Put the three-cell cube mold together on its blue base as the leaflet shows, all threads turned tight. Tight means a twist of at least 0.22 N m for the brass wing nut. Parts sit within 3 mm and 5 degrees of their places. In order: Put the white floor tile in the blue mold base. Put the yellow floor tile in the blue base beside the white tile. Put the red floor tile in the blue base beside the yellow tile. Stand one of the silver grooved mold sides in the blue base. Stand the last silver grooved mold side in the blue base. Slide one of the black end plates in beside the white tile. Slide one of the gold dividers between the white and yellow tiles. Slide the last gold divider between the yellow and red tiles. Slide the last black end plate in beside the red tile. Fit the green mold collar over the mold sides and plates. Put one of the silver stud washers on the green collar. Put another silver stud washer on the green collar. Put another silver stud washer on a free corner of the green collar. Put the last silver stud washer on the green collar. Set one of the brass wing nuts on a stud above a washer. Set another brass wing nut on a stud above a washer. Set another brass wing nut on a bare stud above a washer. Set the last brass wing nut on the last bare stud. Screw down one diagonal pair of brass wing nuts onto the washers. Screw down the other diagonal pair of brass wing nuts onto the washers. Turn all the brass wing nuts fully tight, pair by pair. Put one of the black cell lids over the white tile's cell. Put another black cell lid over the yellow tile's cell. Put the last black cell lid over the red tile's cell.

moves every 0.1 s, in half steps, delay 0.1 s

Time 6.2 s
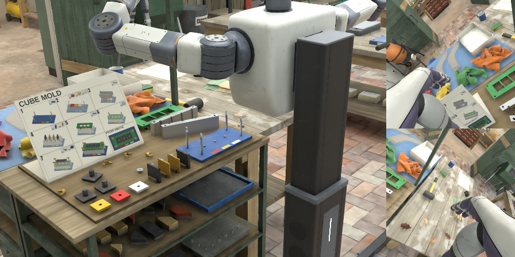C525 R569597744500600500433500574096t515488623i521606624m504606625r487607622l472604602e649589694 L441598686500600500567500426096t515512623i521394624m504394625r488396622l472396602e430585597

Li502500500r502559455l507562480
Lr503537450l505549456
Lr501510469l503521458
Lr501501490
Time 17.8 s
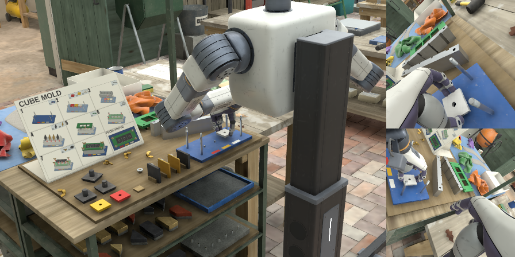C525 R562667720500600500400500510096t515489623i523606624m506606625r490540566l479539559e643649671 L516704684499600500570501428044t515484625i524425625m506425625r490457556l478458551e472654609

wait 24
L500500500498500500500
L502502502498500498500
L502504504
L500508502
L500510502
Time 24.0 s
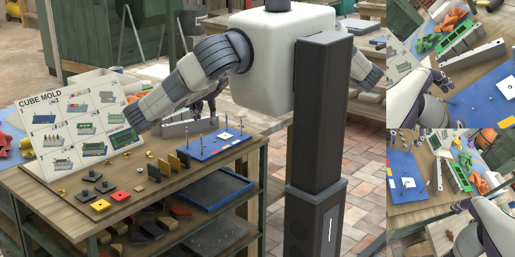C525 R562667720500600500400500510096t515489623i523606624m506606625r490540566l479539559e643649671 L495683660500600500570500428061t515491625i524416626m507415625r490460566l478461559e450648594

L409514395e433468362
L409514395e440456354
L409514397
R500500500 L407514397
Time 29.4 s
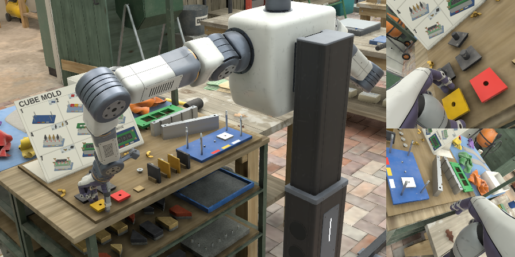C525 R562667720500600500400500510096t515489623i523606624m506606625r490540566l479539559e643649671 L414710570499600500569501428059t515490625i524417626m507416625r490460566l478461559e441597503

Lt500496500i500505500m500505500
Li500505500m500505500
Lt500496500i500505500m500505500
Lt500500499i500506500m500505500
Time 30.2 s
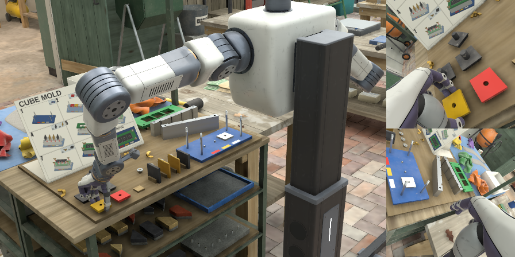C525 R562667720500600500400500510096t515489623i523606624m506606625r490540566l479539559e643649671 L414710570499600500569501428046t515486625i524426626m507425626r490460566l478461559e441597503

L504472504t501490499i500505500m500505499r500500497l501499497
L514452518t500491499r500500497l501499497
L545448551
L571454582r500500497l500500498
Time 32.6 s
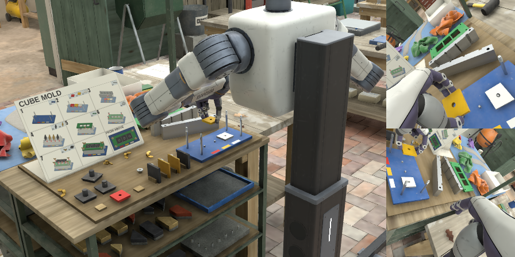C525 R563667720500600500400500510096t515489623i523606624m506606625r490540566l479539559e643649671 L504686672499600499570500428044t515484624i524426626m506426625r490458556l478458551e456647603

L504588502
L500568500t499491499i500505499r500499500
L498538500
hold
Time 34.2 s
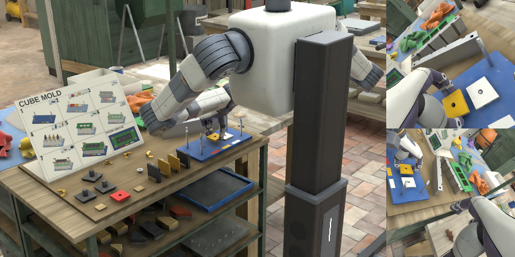C525 R562667720500600500400500510096t515489623i523606624m506606625r490540566l479539559e643649671 L506704674500600501570500428044t514485624i524426625m506426625r490457556l478458551e460652601

hold
hold
hold
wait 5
L500500502498498502500t499491499
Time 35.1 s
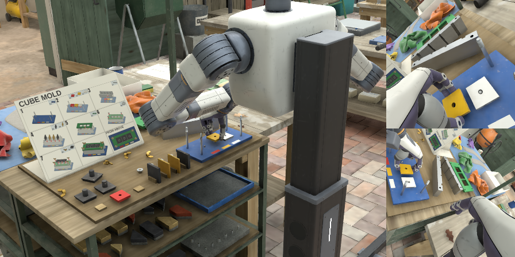C525 R562667720500600500400500510096t515489623i523606624m506606625r490540566l479539559e643649671 L506704674500600501570500428044t515485624i524426625m506426625r490457556l478458551e460652601

L500502502498498504500
L502506502
L502508500
L500508500
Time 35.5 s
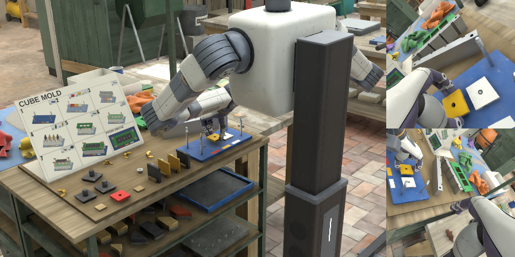C525 R562667720500600500400500510096t515489623i523606624m506606625r490540566l479539559e643649671 L506705675498600500570501429044t514485624i524426625m506426625r490457556l478458551e461653602

L500508500
L500510500
L500510500
L500508500
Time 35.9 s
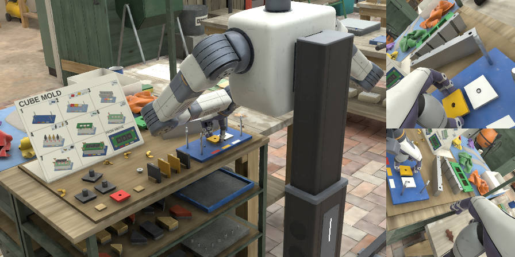C525 R562667720500600500400500510096t515489623i523606624m506606625r490540566l479539559e643649671 L506707675498600500570501429044t514485624i524426625m506426625r490457556l478458551e462653602

L500508500
hold
Lt501491499
hold
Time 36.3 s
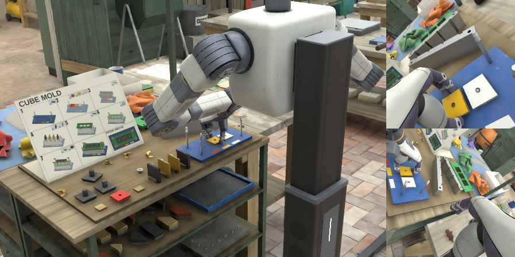C525 R562667720500600500400500510096t515489623i523606624m506606625r490540566l479539559e643649671 L506708675498600500570501429044t514485624i524426625m506426625r490457556l478458551e462654601

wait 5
Lt501495500i500502500m500502500
Lt500501500i500501500m500501500
Lt500502500i500498500m500498500
Lt500504500i500496500m500496500
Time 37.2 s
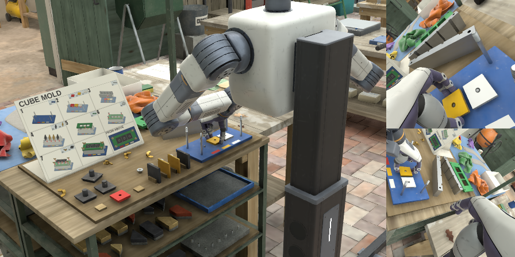C525 R562667720500600500400500510096t515489623i523606624m506606625r490540566l479539559e643649671 L506708675498600500570501429046t514486625i524425626m506425626r490457556l478458551e462654601

Lt500508500i500490500m500490500r500501502l500501501
Lt500505500r500501504l501502505
Lt500502500i500495500m500495500l500501504
Lr500501506l501502504
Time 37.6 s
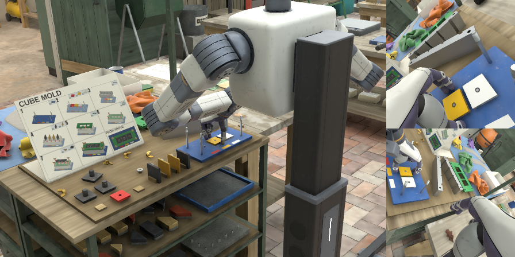C525 R562667720500600500400500510096t515489623i523606624m506606625r490540566l479539559e643649671 L506708675498600500570501429061t514492625i524416626m506416626r490458559l479460554e462654601

Lt501499500r500501505l500501504
Lr500501505l501501504
L500488500r500500502
L500466500r500500501
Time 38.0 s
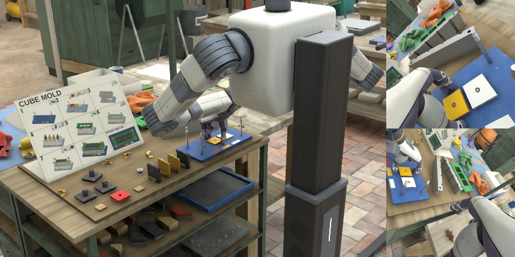C525 R562667720500600500400500510096t515489623i523606624m506606625r490540566l479539559e643649671 L506708675498600500570501429061t515491625i524416626m506415626r490460565l479461559e462654601

L498434498r500500501e484478514
L494402495e478468520
L480390480e463464506
L457404451e446468476
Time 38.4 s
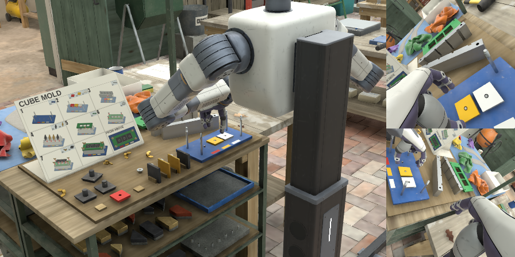C525 R562667720500600500400500510096t515489623i523606624m506606625r490540566l479539559e643649671 L506693674499600500570501429061t515491625i524416626m506415626r490460566l479461559e460650604

L434438424e430476440
L420476407e424484409
L413502398e422484385
L413514396e428478371
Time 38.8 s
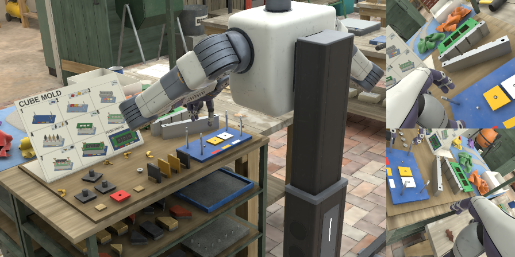C525 R562667720500600500400500510096t515489623i523606624m506606625r490540566l479539559e643649671 L493682659498600500570501429061t515491625i524416626m506415626r490460566l479461559e447645594

L413516398e435468362
L413518398e446460353
L415518398e456450350
L415518398500502498500e469436346
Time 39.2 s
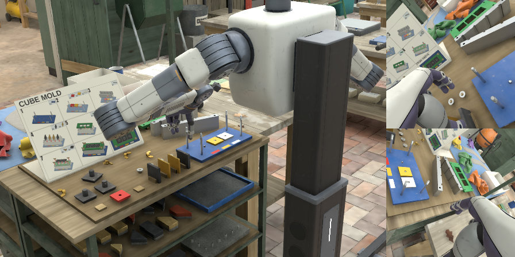C525 R562667720500600500400500510096t515489623i523606624m506606625r490540566l479539559e643649670 L475686638498600500570501429061t515491625i524416626m506415626r490460566l479461559e434639566

L413516398e481422343
L413516398
L413516398
L413516398
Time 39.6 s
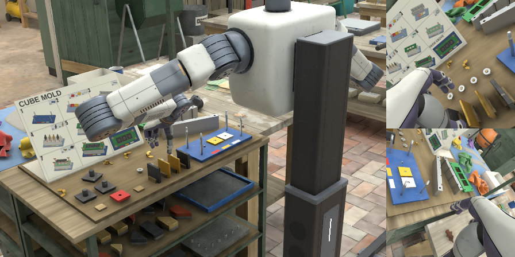C525 R562667720500600500400500510096t515489623i523606624m506606625r490540566l479539559e643649671 L458689618499600500569500428061t515491625i524416626m506415626r490460566l479461559e430625535

L411516398
L411516396
L414516400
L416516400
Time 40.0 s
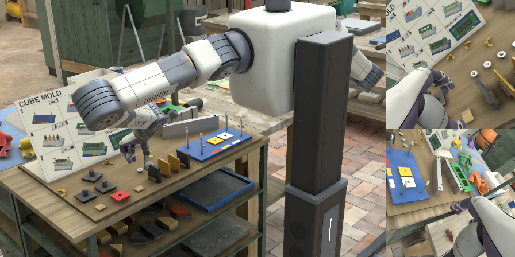C525 R562667720500600500400500510096t515489623i523606624m506606625r490540566l479539559e643649671 L440692597499600500569501428061t515491625i524416626m506415626r490460566l479461559e436606511

L431522418
L456532447500502498500
L479530475
L491518493498500500500
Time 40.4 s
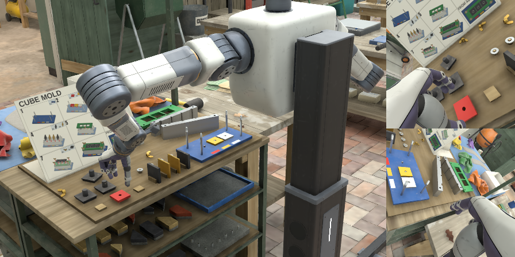C525 R563667720500600500400500510096t515489623i523606624m506606625r490540566l479539559e643649671 L429697583500600500569500427061t515491625i524416626m506415626r490460566l479461559e442595502

hold
hold
hold
hold
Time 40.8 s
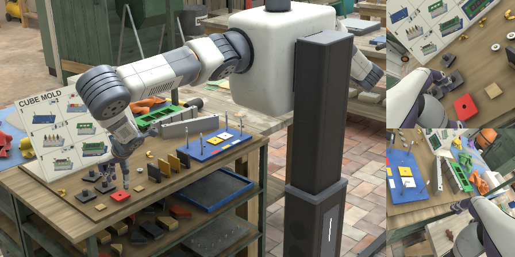C525 R562667720500600500400500510096t515489623i523606624m506606625r490540566l479539559e643649671 L428699583500600499569500428061t515491625i524416626m506415626r490460566l479461559e442596502

hold
L500500502
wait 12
L500514500502500500500
L498528502
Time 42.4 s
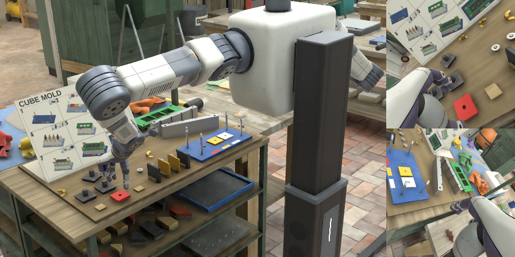C525 R562667720500600500400500510096t515489623i523606624m506606625r490540566l479539559e643649671 L428698583500600499569500428061t515491625i524416626m506415626r490460566l479461559e442596502

L500542502
L498544500
L500542500
L500534500500498500500
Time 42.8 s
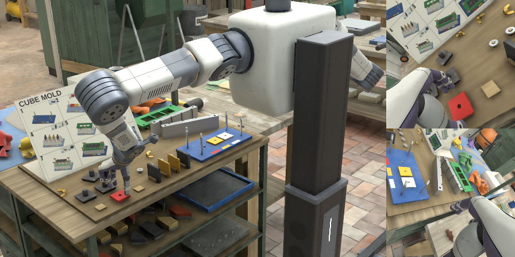C525 R562667720500600500400500510096t515489623i523606624m506606625r490540566l479539559e643649671 L428706583500600500569500428061t515491625i524416626m506415626r490460566l479461559e440600505

L500520500
hold
hold
hold
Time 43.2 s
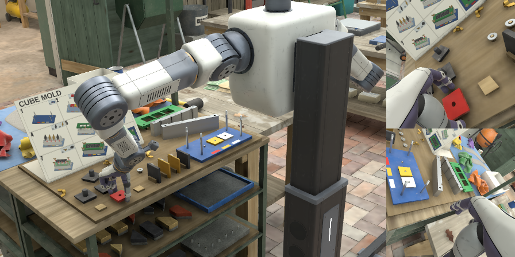C525 R562667720500600500400500510096t515489623i523606624m506606625r490540566l479539559e643649671 L427710583500600500570500428061t515491625i524416626m506415626r490460566l479461559e439603507

hold
hold
hold
L500500498
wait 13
Lt500496500i500504500m500505500
Lt500495500
Li500505500m500506500
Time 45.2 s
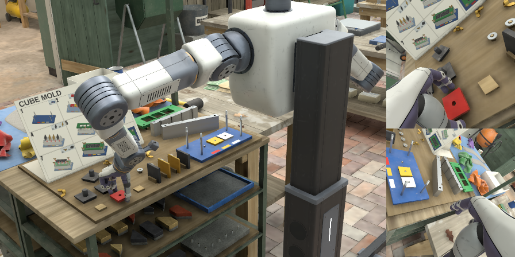C525 R562667720500600500400500510096t515489623i523606624m506606625r490540566l479539559e643649671 L428710583500600500570500428059t515490625i524416626m506416626r490460566l479461559e439603507

Lt500496500i500505500m500506500
Lt500496500i500505500m500506500
Lt500496500i500506500m500506500
Lt500501500i500506500m500501499
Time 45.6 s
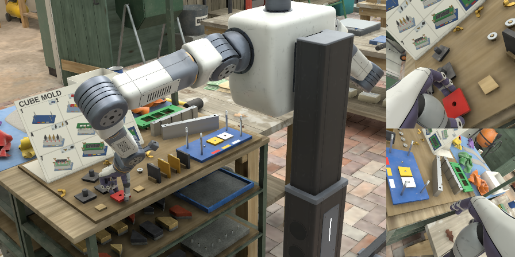C525 R562667720500600500400500510096t515489623i523606624m506606625r490540566l479539559e643649671 L428710583500600500570500428047t515485625i524423626m506424626r490460566l479461559e439603507

Lt500499500i500501500m500502499
Lt500494499i499501499m500503498r500500499
Lt500488499i499502499m500505499r500500497l500500498
L500498500t500489499i499503499l501500497
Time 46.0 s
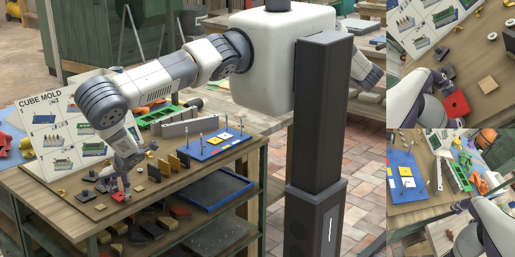C525 R562667720500600500400500510096t515489623i523606624m506606625r490540566l479539559e643649671 L428710583500600500570500428046t515486625i524425626m506426625r490460566l479461559e439603507

L502478502i500504500m500505499r500500497
L507454509t501491499m500506499r500500497l501499497
L528438535r500500497
L555438564r500500497l500500498
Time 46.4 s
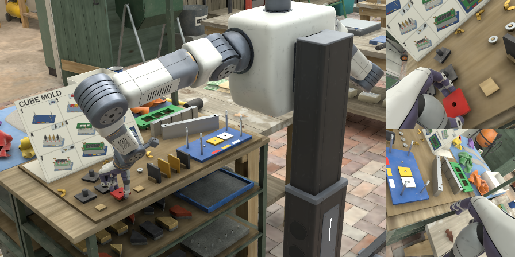C525 R562667720500600500400500510096t515489623i523606624m506606625r490540566l479539559e643649671 L428706583500600500570500428044t515484625i524425626m506426625r490460562l479461556e439601505

L578450591t500491499r500500497l500500498
L587462602e465564565
L591470609r500499497l500499498e458578588
L589470608e460582608
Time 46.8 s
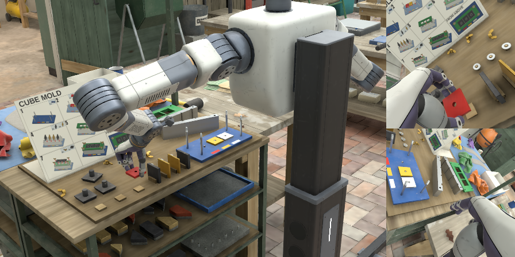C525 R563667720500600500400500510096t515489623i523606624m506606625r490540566l479539559e643649671 L442696599500600500570500428044t516484625i524425626m506426626r491460559l479461553e436607511

L591472607e468588623
L589472604r499499499l500499499e479586635
L593470609e493588652
L591470609e506578660
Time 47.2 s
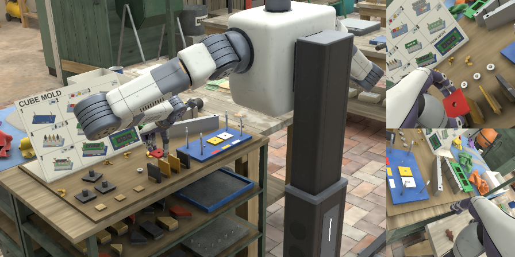C525 R562667720500600500400500510096t515489623i523606624m506606625r490540566l479539559e643649671 L460690620500600500570500428044t515484625i524425626m506426626r490459557l479460551e429624535

L591470609r500499499l500499500e520566661
L591472605e535552659
L593474607e547544656
L589482602e559534643
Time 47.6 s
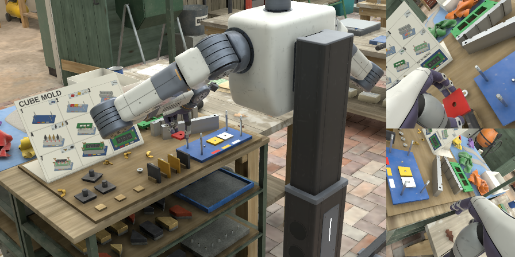C525 R562667720500600500400500510096t515489623i523606624m506606625r490540566l479539559e643649671 L478684642500600500570500428044t515484625i524425626m506426626r490458556l478458551e433638568

L580508595502502500500e562530615
L568542578e560530579
L545576549e548534538
L521590525e532532506
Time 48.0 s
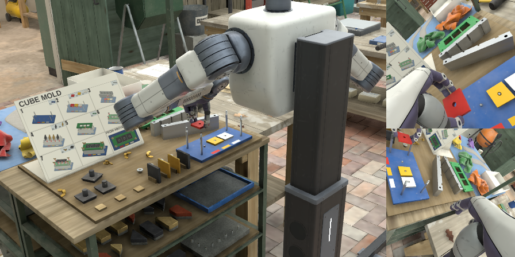C525 R563667720500600500400500510096t515489623i523606624m506606625r490540566l479539559e643649671 L494685661500600500569500428044t515484625i524425626m506426626r490457556l478458551e445644592

L505588507e517528488
L500570500e512522485
L500542498e507512489
L500518498
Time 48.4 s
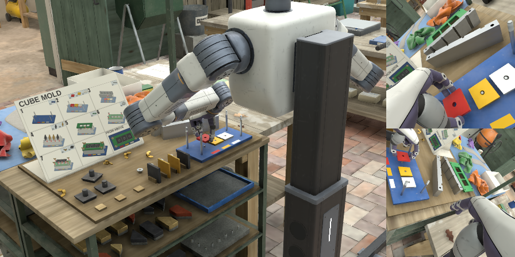C525 R562667720500600500400500510096t515489623i523606624m506606625r490540566l479539559e643649671 L497702664500600500569501428044t515484625i524425626m506426626r490457556l478458551e450650592

hold
hold
hold
hold
hold
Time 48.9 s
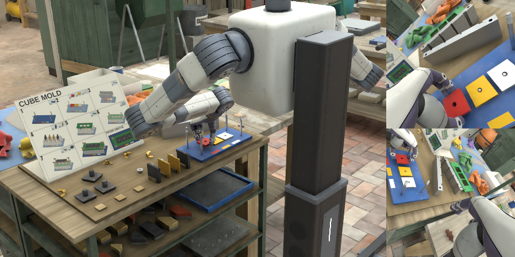C525 R562667720500600500400500510096t515489623i523606624m506606625r490540566l479539559e643649671 L497704664500600501569501428044t515484625i524425626m506426626r490457556l478458551e451651591

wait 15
L498500502
L495502506498502500500
L493504507498504500500
L495506506
L498508502
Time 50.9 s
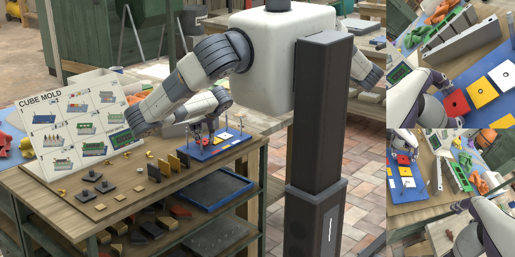C525 R562667720500600500400500510096t515489623i523606624m506606625r490540566l479539559e643649671 L496704665500600500568500427044t515484625i524425626m506426626r490457556l478458551e450650591

L500508500
L500508498
L500510500
L500510500
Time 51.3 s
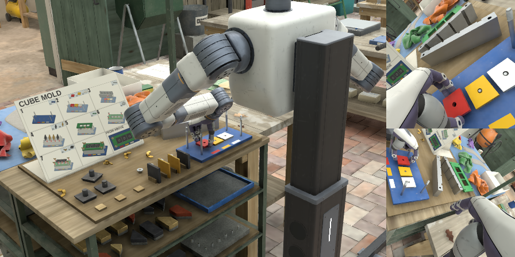C525 R562667720500600500400500510096t515489623i523606624m506606625r490540566l479539559e643649671 L496706665500600500568500426044t515484625i524425626m506426626r490457556l478458551e450651591

L500510500
hold
L500504500
hold
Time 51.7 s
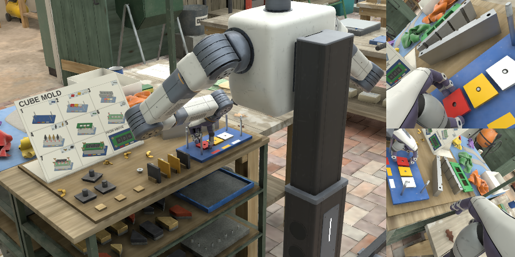C525 R562667720500600500400500510096t515489623i523606624m506606625r490540566l479539559e643649671 L496708665500600500568500426044t515484625i524425626m506426626r490457556l478458551e451651590

hold
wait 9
R484496500500504500500t500515501i500486501m500489500 Lt499495500i500502500m500503499
R464496500500508500500t500517501i500485501m500488500 Lt500499500i500501500m500501500
R429508502500514500500t500515501i501487500m500488500 Lt500502500i500498500m500498500
